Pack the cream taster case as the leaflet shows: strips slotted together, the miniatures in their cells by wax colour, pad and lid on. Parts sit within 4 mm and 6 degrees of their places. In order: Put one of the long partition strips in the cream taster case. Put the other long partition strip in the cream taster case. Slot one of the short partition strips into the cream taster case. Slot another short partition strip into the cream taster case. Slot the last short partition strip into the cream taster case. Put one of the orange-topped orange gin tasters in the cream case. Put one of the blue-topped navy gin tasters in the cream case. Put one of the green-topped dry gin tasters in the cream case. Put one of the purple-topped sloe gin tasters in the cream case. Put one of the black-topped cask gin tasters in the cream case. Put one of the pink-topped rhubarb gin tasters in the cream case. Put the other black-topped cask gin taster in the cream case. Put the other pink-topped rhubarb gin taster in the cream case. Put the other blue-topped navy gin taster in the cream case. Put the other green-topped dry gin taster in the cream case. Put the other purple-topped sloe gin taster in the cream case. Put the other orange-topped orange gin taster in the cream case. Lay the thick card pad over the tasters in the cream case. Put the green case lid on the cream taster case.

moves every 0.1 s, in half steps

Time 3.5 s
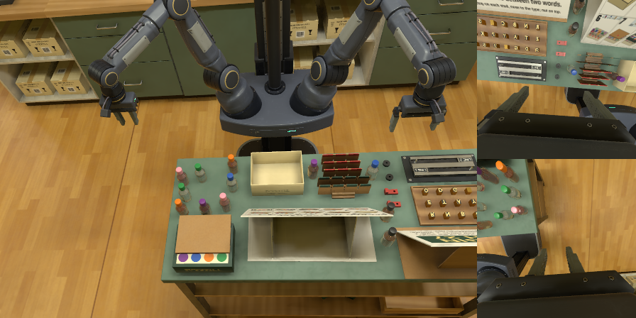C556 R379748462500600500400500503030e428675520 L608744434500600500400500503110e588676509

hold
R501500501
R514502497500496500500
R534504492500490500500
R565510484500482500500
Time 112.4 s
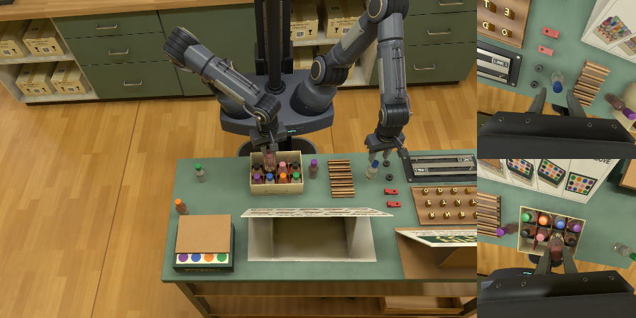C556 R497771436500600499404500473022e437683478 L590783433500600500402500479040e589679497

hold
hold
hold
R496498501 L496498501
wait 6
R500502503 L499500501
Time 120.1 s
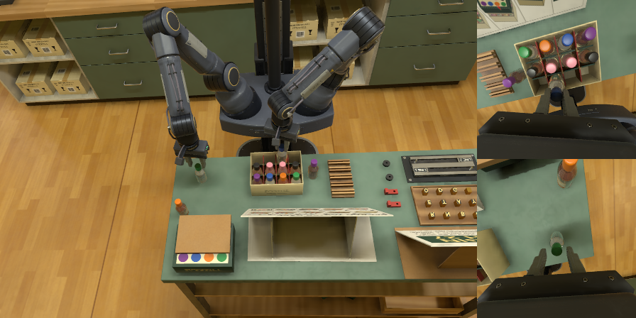C556 R432788440500600499402501519040e421681501 L509781447500600500407500536022e568681477

R501518501 L500554503
R501516501 L501542501
R500512503 L501526501
R500508503 L503512503
hold
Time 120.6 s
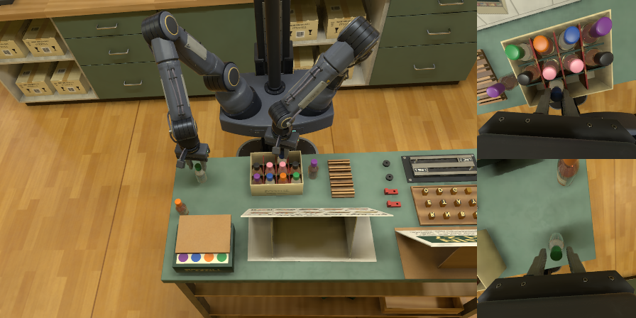C556 R431792440500600500402500518040e420682498 L509791447500600500407500536022e565683472

R503500503
hold
R501498501500500500460 L501500501499500499511
hold
hold
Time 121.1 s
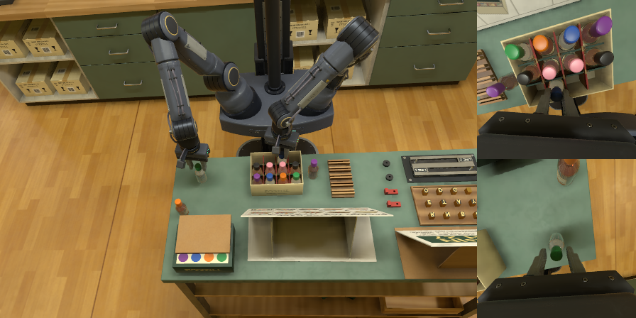C556 R431792440500600500402500518040e420682498 L509792448500600499407500536022e564683472

hold
hold
hold
hold
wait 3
R501490501 L501490501
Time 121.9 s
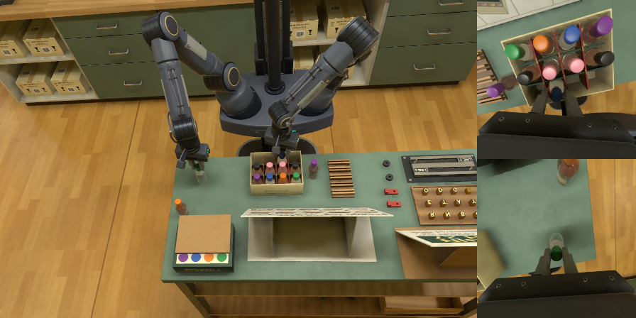C556 R431792440500600500402500518022e420682498 L509792448500600499407501536033e564683472

R504478501 L501478501500500500507
R514462503500498500500 L508460500
R528450506500494500500 L521448496500496500500
R556442509500488500500 L547446485501490501500
R583442511500482500500 L573456474501484501500
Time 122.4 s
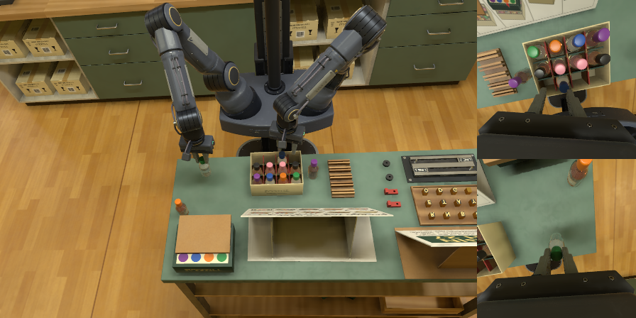C556 R440781441500600500401500512022e422679504 L515781445500600500405500531040e570680479

R607448516500476500500 L595474466500480500500
R618456519500474500500 L604494466500478500500
R624458519500472500500 L587510472500480500500
R626458518500472500500 L564520480500486500500
R617466518499474499500 L534520489
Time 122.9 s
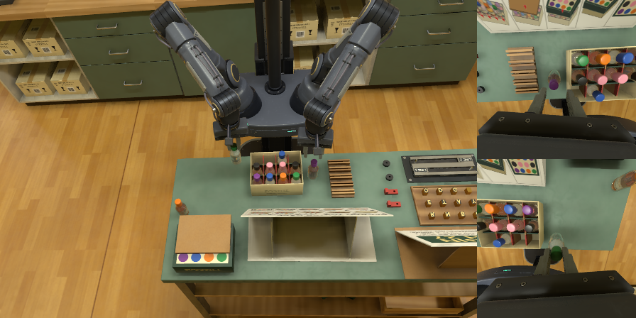C556 R470770446499600500401499489022e427678503 L536781438500600500401499516040e580679486

R607474516500476497500 L514518497
R582490513501482499500 L501510501
R554506509501488499500
R527514505
R510514504 L499498501500498500500
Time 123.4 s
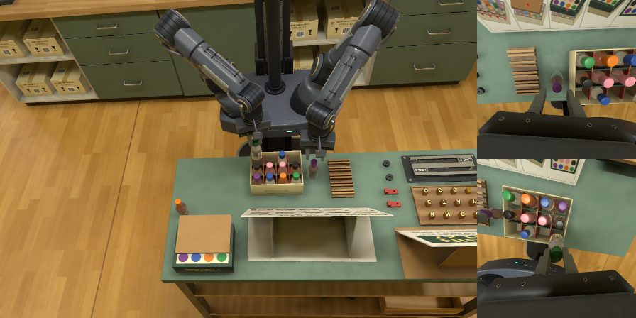C556 R486770448500600500403500477022e431679493 L537783438500600500401500516040e580680485

hold
R499502501
hold
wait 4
L497500503
hold
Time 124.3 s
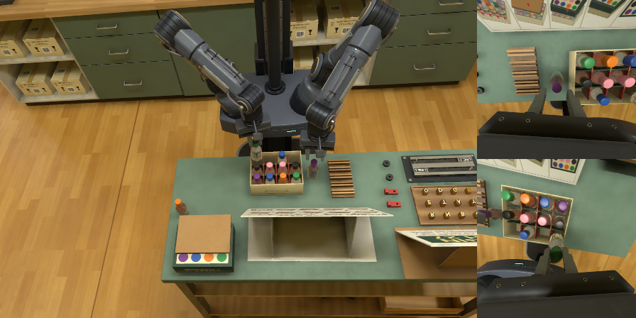C556 R486771448500600500403500477022e431679493 L537783437500600500401500515040e580680485

hold
L501498501
hold
hold
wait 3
R500500503499498501500 L500500503
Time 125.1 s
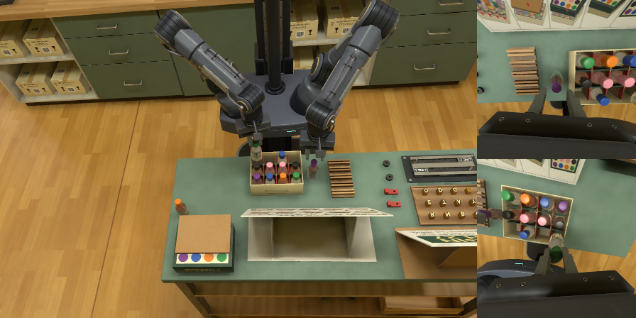C556 R486771448500600500403500477022e431679493 L537783437500600500401500515040e580680485

R500506503 L500504503
R500514503 L500510503499500499500
R500524503 L499514501
R500534503e499510473 L499516501
R500542503 L500516503
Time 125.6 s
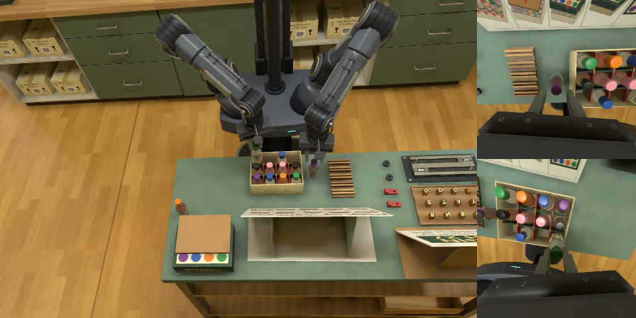C556 R486777448500600500403500476022e431680489 L537787438500600500401500515040e579680483

R500552503 L500518503
R500558503 L500520503
R501552501 L500518503
R501542501 L500516503
R500524503 L500512503
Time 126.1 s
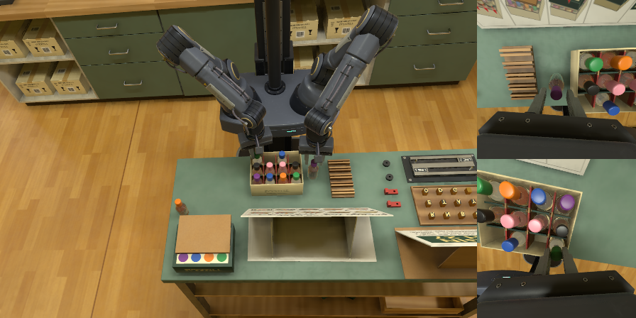C556 R486790448500600500403500476022e433683480 L537792438500600500401500515040e578681480

R499512501 L500508500
hold
hold
hold
R500500503500500500511 L500498503499500501460
hold
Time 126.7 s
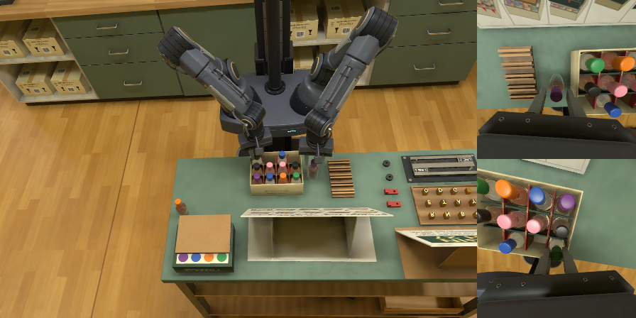C556 R486791448500600500403500476022e433684479 L537792438500600500401500515040e578682479

hold
hold
hold
hold
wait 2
R501490501 L500490503
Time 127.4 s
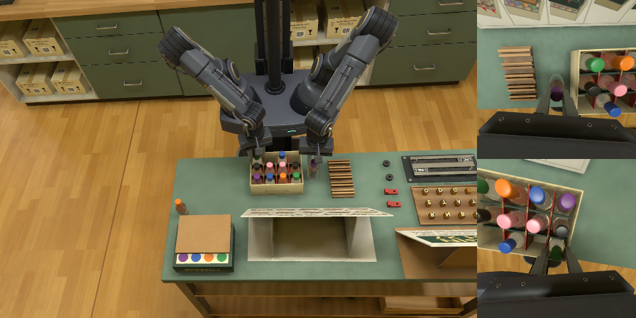C556 R486791448500600500403500476033e433684479 L537792438500600499401500515022e578681480

R500478500500500500507 L500476503
R496460499 L499446501500502500500
R486450494500502500500 L497420503500504500500
R465450481500506500500 L489400508499508499500
R443458466500510500500 L476400515499512499500
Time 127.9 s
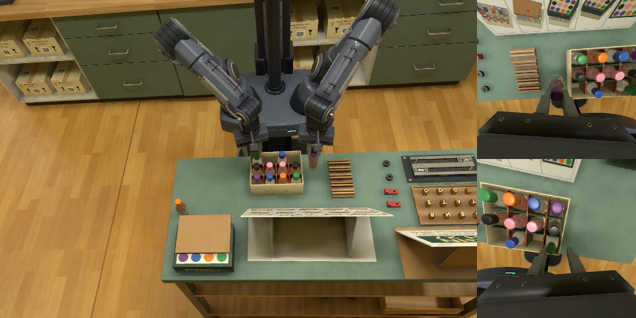C556 R481781445500600500402500479040e430681487 L535774439500600499402500519022e581678489

R416474450500516500500 L453422529501514499500
R398488437500520500500 L437454539501514499500
R389496432500520500500 L437492539500510500500
R387496429499520501500 L446514533500508500500
R387496429499522501500 L467522521
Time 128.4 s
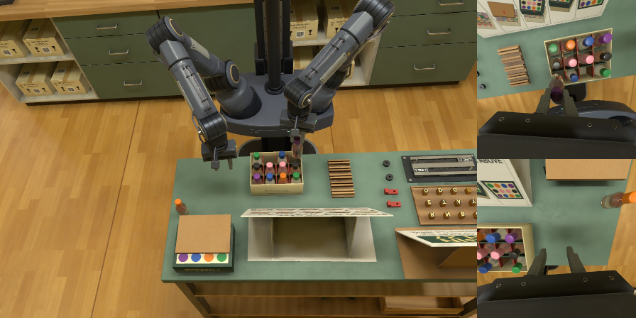C556 R454778428500600500400500496040e424682490 L521769447501600499404501529022e578677491

R388496430500522500500 L487518510
R389496432501520501500e472528471 L500510503
R391498433500520503500e471532467
R395502435499520501500 L501498501
R403506440499518501500
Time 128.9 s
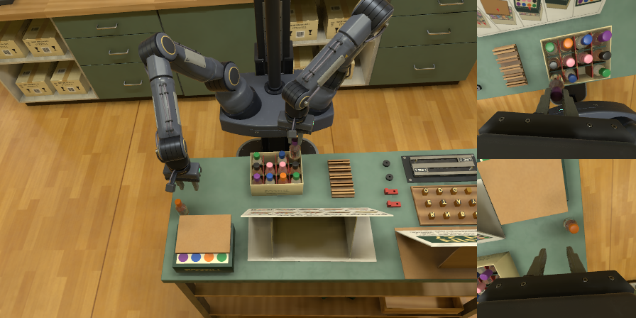C556 R426778410501600500401501515040e417689483 L520771447501600499404501529022e577677490

R427514456499514501500
R452522471499510501500
R478522485
R493516496
R500508500
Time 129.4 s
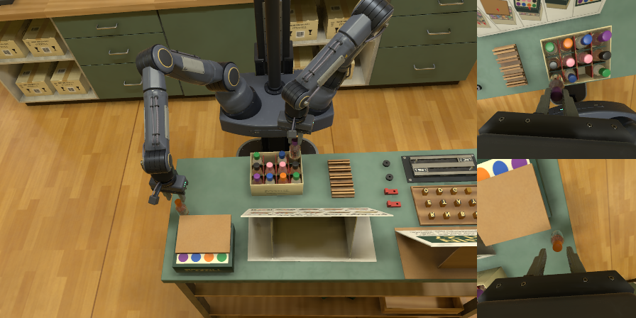C556 R417783404500600500402500520040e414695477 L520771447501600499404501529022e577677490

hold
hold
R503498503
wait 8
R500500503 L503502503
R500504503 L504506501500500503500
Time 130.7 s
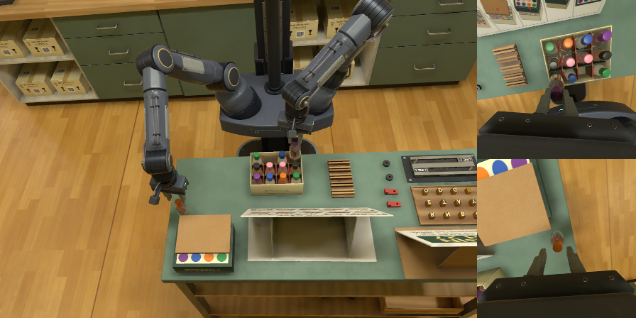C556 R417783404500600500402500520040e414695477 L521771447501600499404501529022e577677490

R499508504 L504516501
R499512504 L501524501
R499514504 L500534503e498508474
R500516503 L500542503
R501518501 L501552501
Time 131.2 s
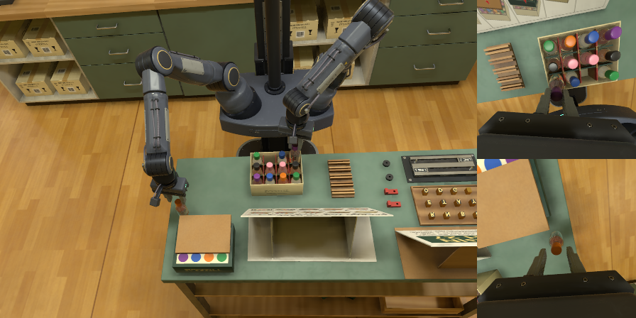C556 R416787404500600500402500520040e414696476 L521780447500600499404500529022e576678485

R501520501 L501558501
R501518501 L501554501
R500516503 L501542504
R500512503 L503526503
R501506501 L501512501
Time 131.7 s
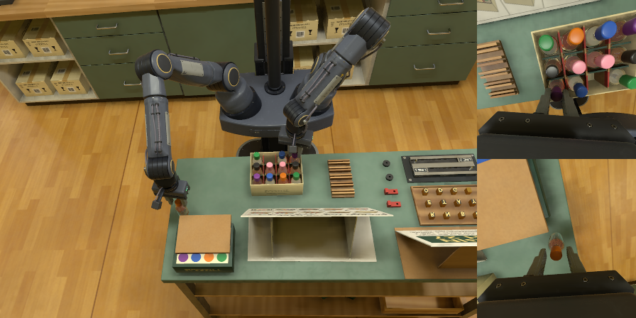C556 R416792404500600500402500520040e413698474 L521791447499600499404500529022e573681478

R501502501
hold
hold
R501498501500500500460 L501500501501500501511
hold
hold
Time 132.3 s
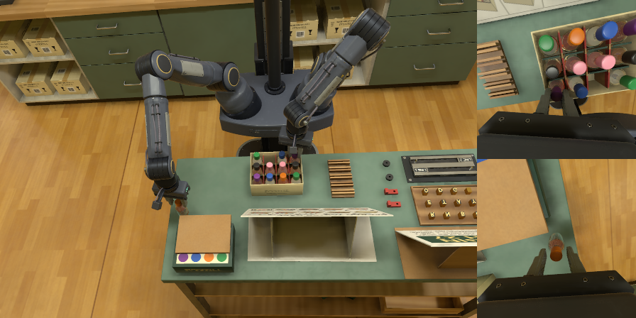C556 R416792404500600500402500520040e413698474 L521791447499600500404499529022e573681477

hold
hold
hold
hold
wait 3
R501488501 L501492501
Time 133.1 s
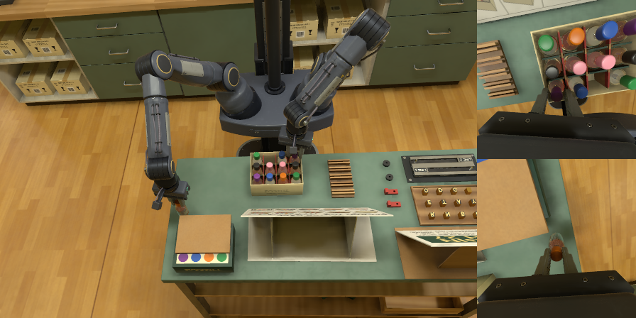C556 R416792404500600500402500520022e413698474 L521791447499600500404499529033e573681477

R503476503 L501482501
R513458507500498500500 L503464500
R527446516500496500500 L504450496497498500500
R550436529500490500500 L513446479496492501500
R574432539500486500500 L523448458493486501500
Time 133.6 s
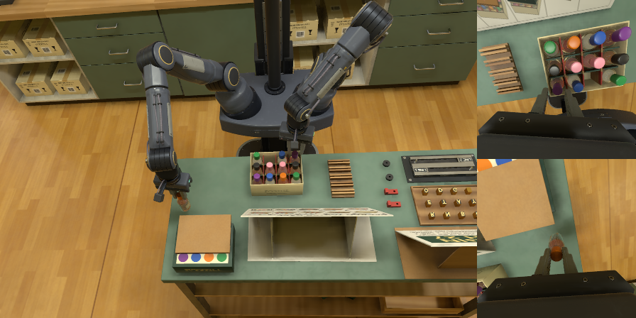C556 R421782407500600500401500517022e416692479 L522782445499600498404499527033e576679483

R594436548500484500500 L537458431491480503500
R604442556500482500500 L544468413489476503500
R609442558500480500500 L545476412487474504500
R609444558500480500500 L540482423487478504500
R611448560501480499500e518480530 L528486445490484501500
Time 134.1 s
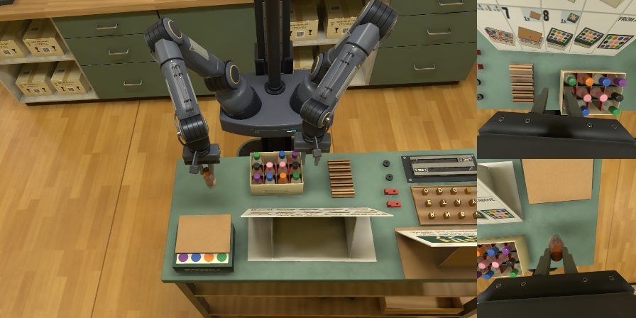C556 R448766421500600499400500500022e423682492 L532774425497599489400498507033e579679484

R612456561501480499500e515486521 L518492466494490500500
R616468563501480499500 L509494483
R621480564500480500500 L504498496497498500500
R621492564500480500500 L501498501
R616500563501482499500
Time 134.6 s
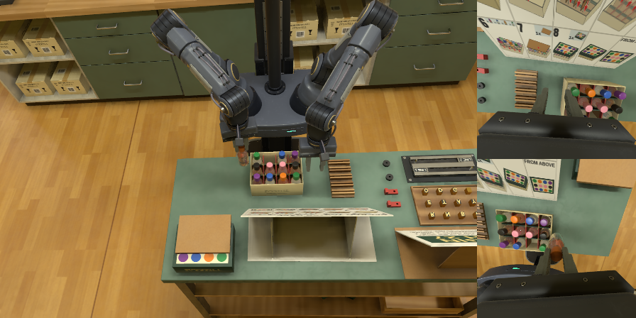C556 R478760437499600500402499482022e429679494 L534773420498599486400498502033e579680484

R605512557501482499500
R584526547501484499500
R556540532499488499500
R532544519499490499500
R514536509
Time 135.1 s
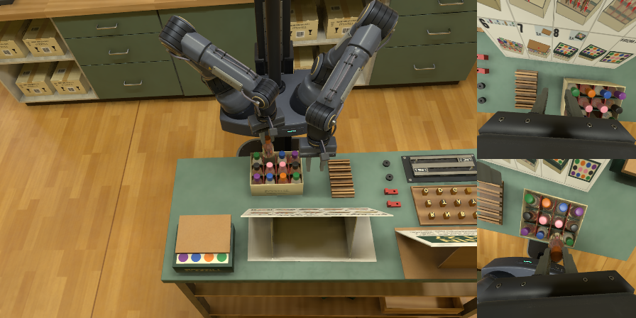C556 R497767448500600500405500470022e435680486 L534773420498599486400498502033e579680484

R503522503
R500510503
hold
hold
R499498501
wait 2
R499498501 L499498501
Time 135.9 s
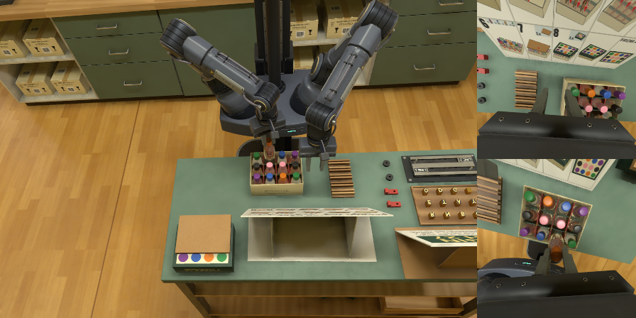C556 R498771448500600500405500469022e436681484 L534773420498599486400498502033e579680484

L497498503
hold
R499500501 L499500501
hold
hold
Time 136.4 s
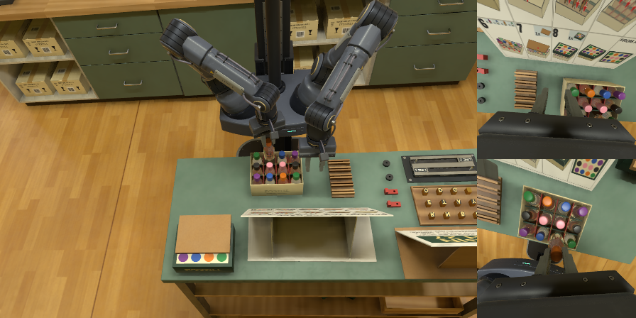C556 R497771448500600500405500469022e436681484 L534773420498599486400498502033e579680484

L500498503
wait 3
R500500503
R500504503
R500514503501500501500
R500524503
R500534503
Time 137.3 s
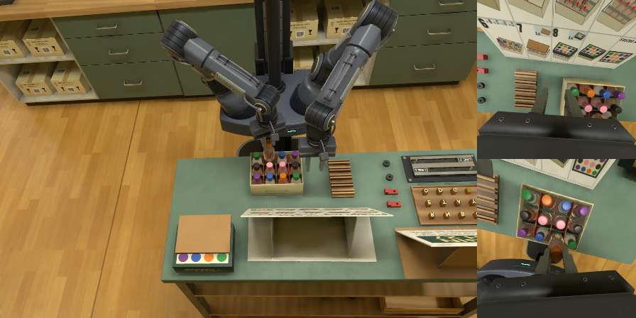C556 R497774448499600501405500469022e436681483 L534773420498599486400498502033e579680484

R500544503e503514472
R501552501
R500558503
R500552503
R500542503
